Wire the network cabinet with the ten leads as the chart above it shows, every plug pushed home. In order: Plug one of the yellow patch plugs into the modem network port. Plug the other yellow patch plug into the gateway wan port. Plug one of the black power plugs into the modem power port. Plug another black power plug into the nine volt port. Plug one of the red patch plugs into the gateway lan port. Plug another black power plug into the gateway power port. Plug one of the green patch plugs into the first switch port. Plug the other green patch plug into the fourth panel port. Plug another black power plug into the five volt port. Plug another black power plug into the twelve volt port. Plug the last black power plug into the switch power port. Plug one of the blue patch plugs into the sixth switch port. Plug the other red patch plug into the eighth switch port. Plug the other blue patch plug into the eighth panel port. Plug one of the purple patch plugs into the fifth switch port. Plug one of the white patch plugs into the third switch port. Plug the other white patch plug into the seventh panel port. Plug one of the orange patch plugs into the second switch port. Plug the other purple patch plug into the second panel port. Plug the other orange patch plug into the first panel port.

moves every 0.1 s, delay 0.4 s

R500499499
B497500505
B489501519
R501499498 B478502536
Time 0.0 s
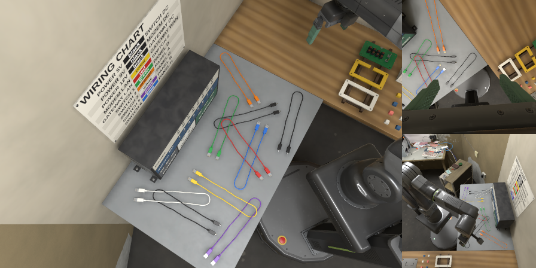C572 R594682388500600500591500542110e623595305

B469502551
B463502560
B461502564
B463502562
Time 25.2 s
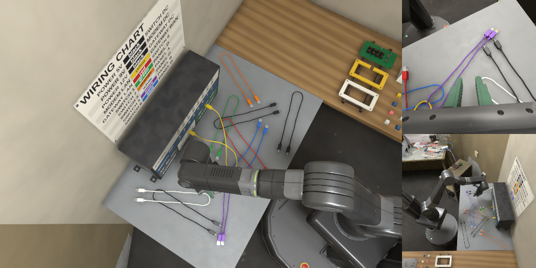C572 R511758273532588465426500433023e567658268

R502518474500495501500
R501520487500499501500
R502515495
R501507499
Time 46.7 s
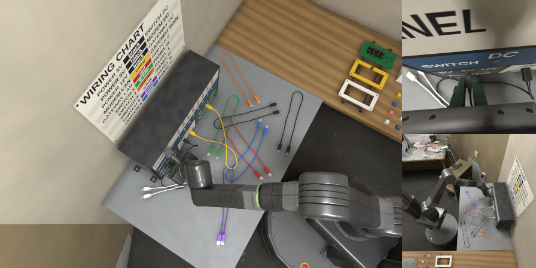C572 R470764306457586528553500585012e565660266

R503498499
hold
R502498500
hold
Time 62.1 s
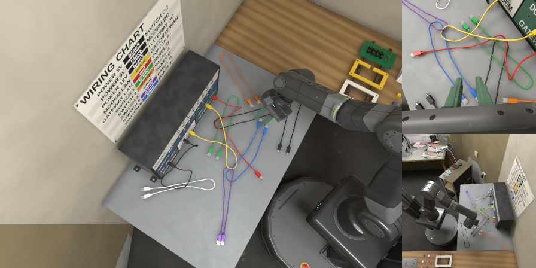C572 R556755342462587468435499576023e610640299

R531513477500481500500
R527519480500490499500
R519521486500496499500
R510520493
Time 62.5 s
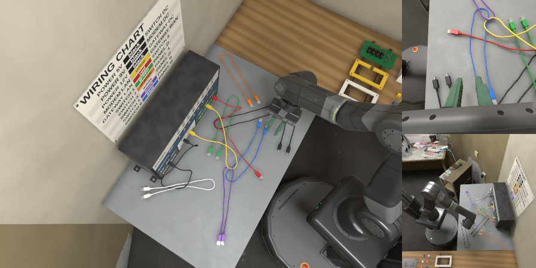C572 R569759332479587456409500542023e610640299

R504514497
R501506499
hold
hold
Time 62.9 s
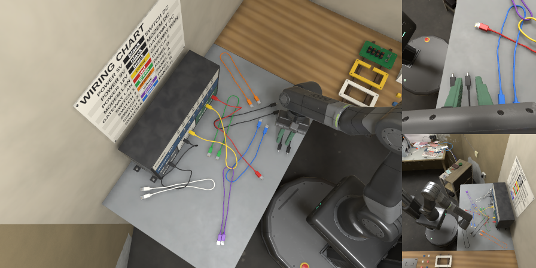C572 R577767326484587454406500533023e609642301

hold
hold
R500500499
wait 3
R501507499499500501500
R501515498498500502500
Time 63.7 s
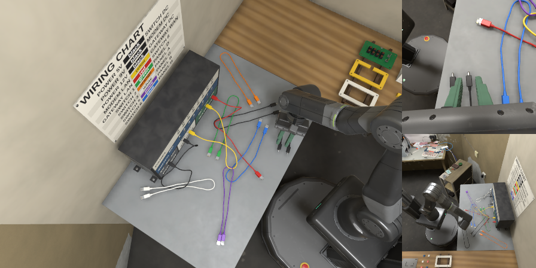C572 R577769326484587454406500533023e608642302

R501518498497500502500
R501516499497500501500
R500509499
R500503499
hold
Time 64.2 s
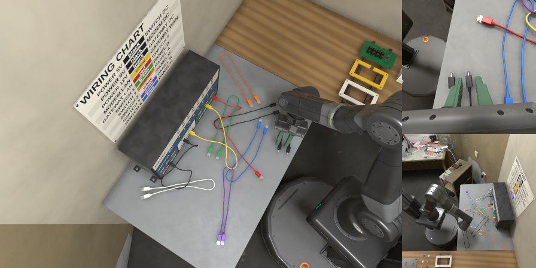C572 R577774326483586452406500533023e606645306

R501499500500500500477
hold
hold
hold
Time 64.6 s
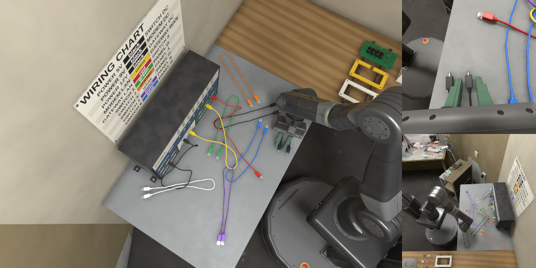C572 R577777326482585450406500533023e605647309

hold
hold
hold
hold
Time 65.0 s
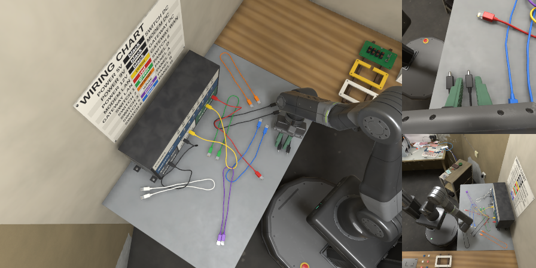C572 R577777326483585450406500533012e605647309

R500490499
R497479500
R485471503500503500500
R472470506500507500500
R463478509500516500500
R459488510500526501500
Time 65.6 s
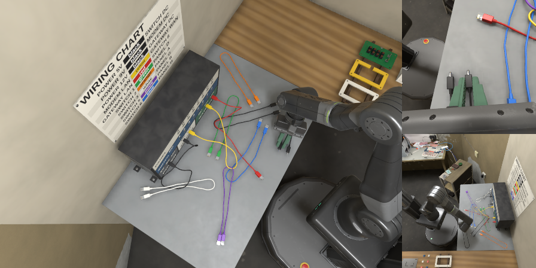C572 R577773326482585450406500533012e606645306

R461494510499531501500
R465495510499533501500
R468495510500533501500
R470495509501533501500
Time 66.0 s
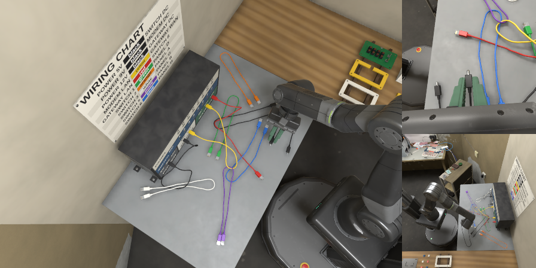C572 R562764330472585456416500554012e606642301

R471496509501534501500
R471497509500534501500
R471497510500533500500
R472496510500532500500
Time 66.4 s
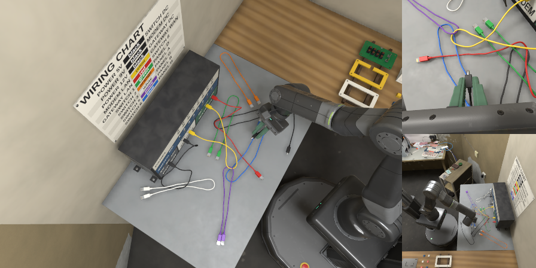C572 R548762334454585474451500587012e606641297

R477496508501526501500
R482497507501520501500
R485498506500517500500
R484498506500516500500
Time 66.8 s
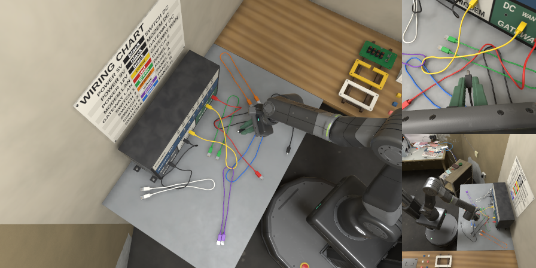C572 R533760339446584501503500600012e603639291

R483498506501516500500
R482498506501515500500
R481497506500514501500
R481497507500514501500
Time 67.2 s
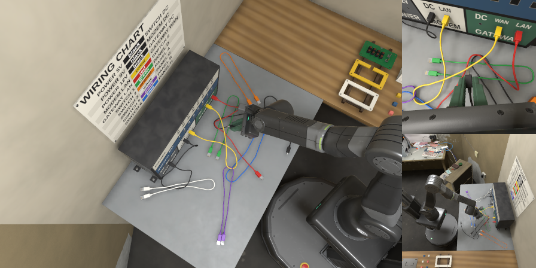C572 R527760342448584513525500597012e599640288

R477498509500512501500
R473501511500510501500
R474507512
R479512511501502500500
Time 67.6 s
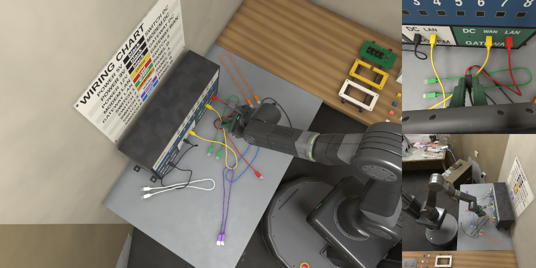C572 R519759345452584524545500589012e593643286

R483511510
R487506508
R493501505
hold
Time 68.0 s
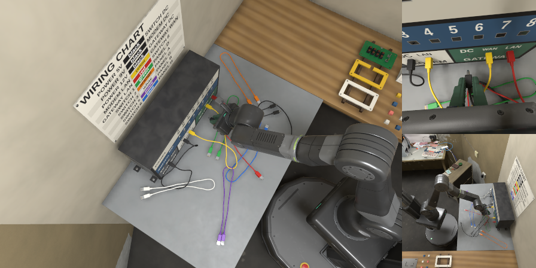C572 R508762350454584529553500585012e585649288

hold
hold
hold
hold
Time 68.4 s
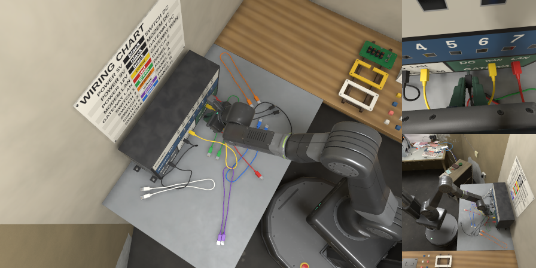C572 R504764352454584529553499585012e582652290

hold
hold
hold
hold
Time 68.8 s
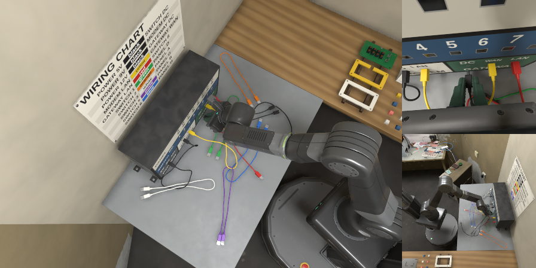C572 R504764352454584529553499585012e582652290

hold
hold
hold
hold
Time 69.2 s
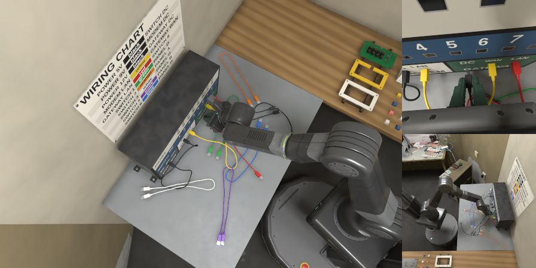C572 R504764352454584529553499585012e582652290

hold
hold
hold
hold
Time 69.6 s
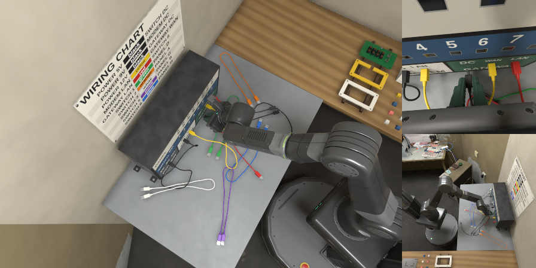C572 R504764352454584529553499585012e582652290

hold
R498499501500500501500
R496499503500500502500
R495500504
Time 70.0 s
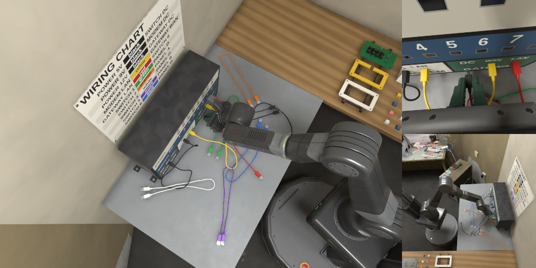C572 R504764352454584529553499585012e582652290

R495500504
R495499503
R495499503
R494499504
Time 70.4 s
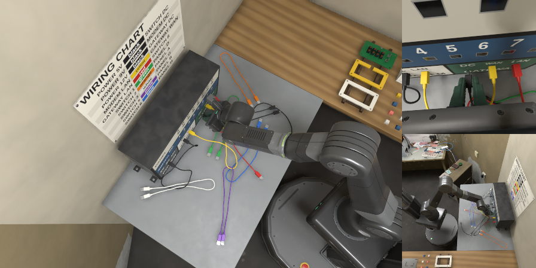C572 R502764354453583529553500585012e581652291

R492499505
R491499505
R490499506
hold
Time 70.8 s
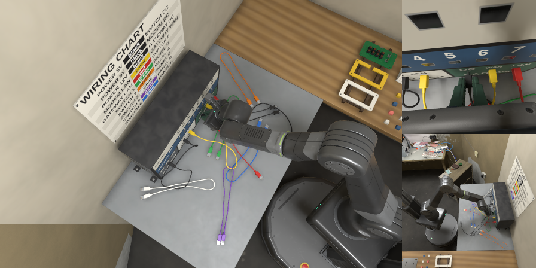C572 R501764354454584529553500585012e580654291

hold
R497499502
R501499499
hold
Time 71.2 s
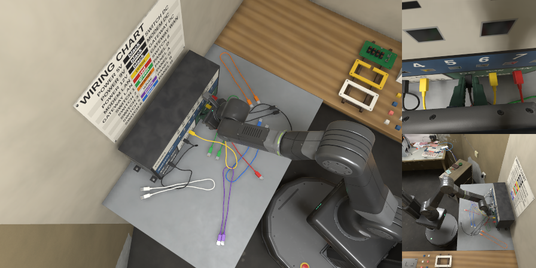C572 R500764355454585528553500585012e579654292

R501499499
hold
hold
R501499499500500501511
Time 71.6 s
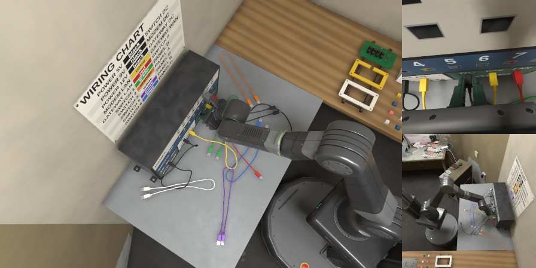C572 R500764355453583529553500585012e580654291

hold
hold
hold
hold
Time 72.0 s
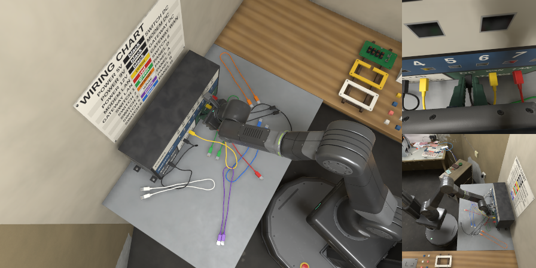C572 R500764355453583529553500585012e580654291

hold
R503495499
R507488496
R510482489500497500500
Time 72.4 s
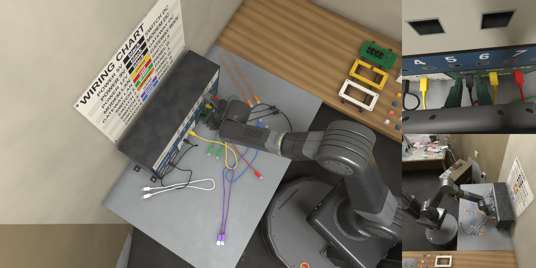C572 R500764355452583529553501585023e580654291

R512479480500492499500
R510481479500488499490
R506488485499486499500
R503495490499485499484
R502497491499485499500
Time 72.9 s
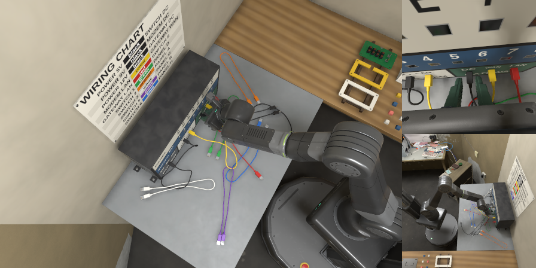C572 R504757350451583527548500588023e585648288

R502496490500481498500
R502496488500475498500
R502497486499471498500
R502498486499469498500
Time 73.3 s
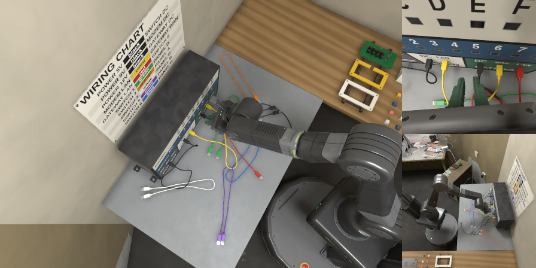C572 R505754345448584517531500595003e589645288

R502500487500468498500
R503502488501468498500
R503502487501469498500
R502503487501469498500
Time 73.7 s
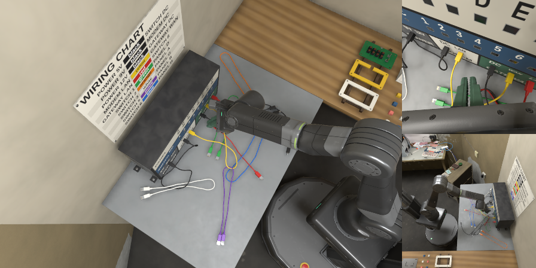C572 R505753340448585497494500600003e590646291

R502505488501469498500
R502507488501469498500
R503507486502470498500
R503509485502470499500
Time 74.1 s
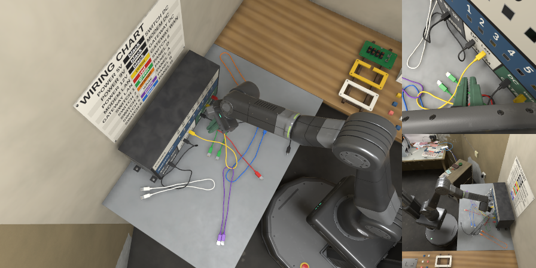C572 R506754334458587475450500586003e586651295

R503514484501475499500
R502521484501484499500
R502523487501492500520
R502521492
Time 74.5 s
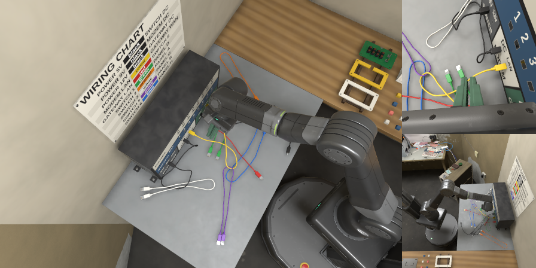C572 R507757329475589462416500555003e579657297

R502515497
R501506499
hold
hold
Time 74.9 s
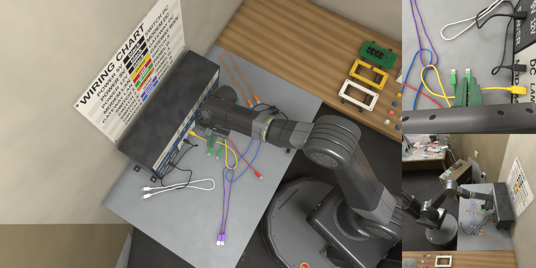C572 R507766323484590458407500536003e575661297

hold
hold
hold
hold
R501499501
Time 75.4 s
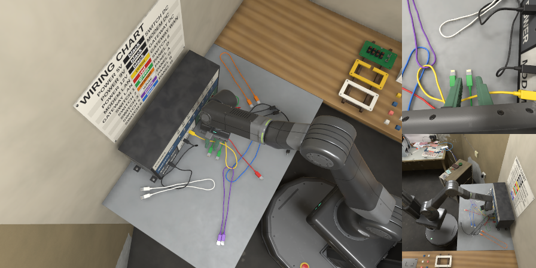C572 R507769323484590459407500536023e574661297

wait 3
R501507499499500500500
R501514499
R501517499499500501500
R501515499499500501500
R501509499
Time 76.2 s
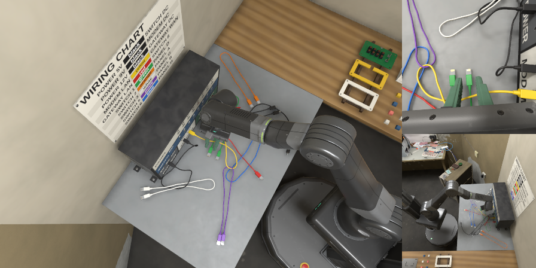C572 R507770323484589458407500536023e574662298

R501503499
hold
R501499500500500500477
hold
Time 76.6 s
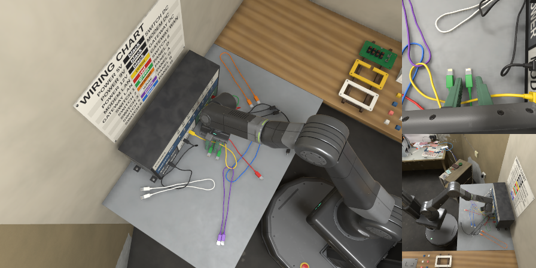C572 R507776323484589457407500536023e571665299

hold
hold
hold
hold
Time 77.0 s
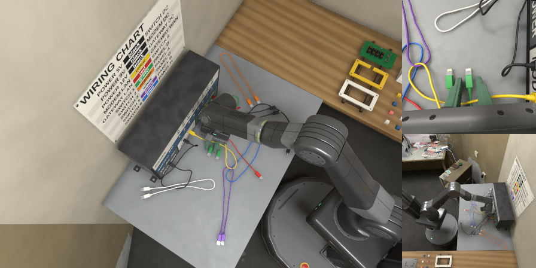C572 R507777323484589457407501536022e571665299

hold
hold
R498497491
R495494483
R494483482
